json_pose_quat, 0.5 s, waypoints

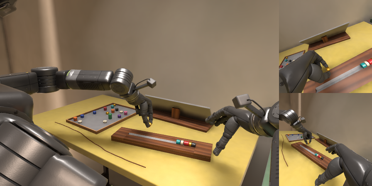R 545 -293 134, 1 58 -81, 81 47 35, 96, tips 15 -12 123, 21 106 124, 4 106 125, -13 107 122, -28 104 102. L 624 -14 70, 6 -24 -97, -97 -23 0, 6, tips 15 -31 124, 16 -60 126, 6 -43 71, -10 -40 63, -22 -39 57. Base. Camera -7 -450 407, 76 59 -27, 61 -79 0
{"right": {"position": [0.545, -0.293, 0.134], "rotation": [0.135, -0.435, -0.847, -0.273], "gripper": 0.096, "thumb": [0.015, -0.012, 0.123], "index": [0.021, 0.106, 0.124], "middle": [0.004, 0.106, 0.125], "ring": [-0.013, 0.107, 0.122], "little": [-0.028, 0.104, 0.102]}, "left": {"position": [0.624, -0.014, 0.070], "rotation": [0.079, 0.780, -0.614, 0.098], "gripper": 0.006, "thumb": [0.015, -0.031, 0.124], "index": [0.016, -0.060, 0.126], "middle": [0.006, -0.043, 0.071], "ring": [-0.010, -0.040, 0.063], "little": [-0.022, -0.039, 0.057]}, "base": [0.000, 0.000, 0.000]}

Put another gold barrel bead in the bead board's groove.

{"right": {"position": [0.546, -0.292, 0.134]}, "left": {"position": [0.617, -0.122, 0.043], "rotation": [0.199, 0.753, -0.578, 0.243], "gripper": 0.000, "thumb": [0.015, -0.035, 0.124], "index": [0.016, -0.056, 0.126], "little": [-0.021, -0.039, 0.058]}}
